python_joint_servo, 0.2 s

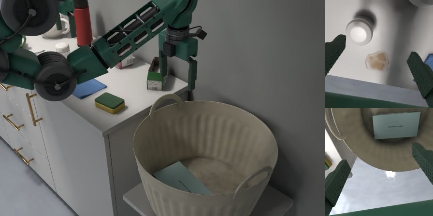R joints 20 -48 95 72 106 164 86, 351 -363 1007, 0 0 -100, 0 -100 0, 104. L joints 14 -38 86 62 125 142 111, 399 338 937, 0 0 -100, 0 -100 0, 104. Torso joints 312. Camera -343 -1005 1562, 57 58 -57, 71 -70 0
right.servo_j([0.347, -0.845, 1.660, 1.250, 1.847, 2.860, 1.500])
right.gripper.move(0.104)
left.servo_j([0.250, -0.667, 1.502, 1.080, 2.178, 2.472, 1.929])
left.gripper.move(0.104)
torso.move(0.312)

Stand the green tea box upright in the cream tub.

pass
